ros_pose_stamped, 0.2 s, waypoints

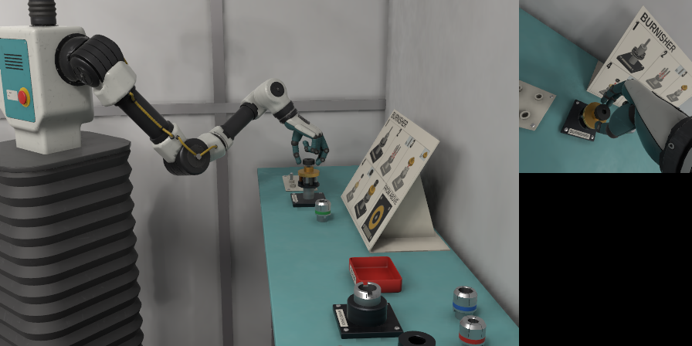R 546 -410 128, 2 1 -100, 56 -83 0, 40, tips 15 20 125, 23 74 126, 6 74 126, -10 42 64, -21 39 59. Base. Camera -884 -1445 578, 73 63 -27, 65 -76 -2
pose: {position: {x: 0.5464, y: -0.4096, z: 0.1279}, orientation: {x: -0.956, y: -0.294, z: -0.010, w: 0.003}}
gripper: {position: 0.0397}
thumb: {thumb_x: 0.0147, thumb_y: 0.0196, thumb_z: 0.1249}
index: {index_x: 0.0235, index_y: 0.0744, index_z: 0.1257}
middle: {middle_x: 0.0065, middle_y: 0.0743, middle_z: 0.1255}
ring: {ring_x: -0.0100, ring_y: 0.0418, ring_z: 0.0644}
little: {little_x: -0.0211, little_y: 0.0390, little_z: 0.0592}
base: {forward: 0.0000, left: 0.0000, turn_left: 0.000}

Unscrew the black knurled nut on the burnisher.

pose: {position: {x: 0.5470, y: -0.4091, z: 0.1279}, orientation: {x: -1.000, y: -0.030, z: -0.004, w: 0.003}}
thumb: {thumb_x: 0.0146, thumb_y: 0.0197, thumb_z: 0.1249}
index: {index_x: 0.0239, index_y: 0.0742, index_z: 0.1257}
middle: {middle_x: 0.0065, middle_y: 0.0736, middle_z: 0.1255}
ring: {ring_x: -0.0100, ring_y: 0.0408, ring_z: 0.0651}
little: {little_x: -0.0208, little_y: 0.0391, little_z: 0.0595}
